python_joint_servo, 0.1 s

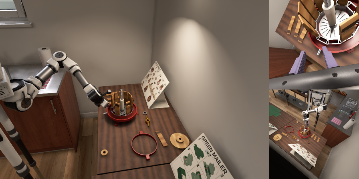R joints -32 110 106 122 113 90 -101, 721 -88 951, 50 38 -78, 24 -92 -30, 44. Torso joints 670. Base. Camera 302 -956 1730, 52 64 -57, 79 -62 2
arm.servo_j([-0.566, 1.917, 1.847, 2.136, 1.967, 1.573, -1.764])
arm.gripper.move(0.044)
torso.move(0.670)
base.move(0.000, 0.000, 0.000)

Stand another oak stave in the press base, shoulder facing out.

arm.servo_j([-0.817, 1.884, 1.793, 2.085, 1.867, 1.323, -1.290])
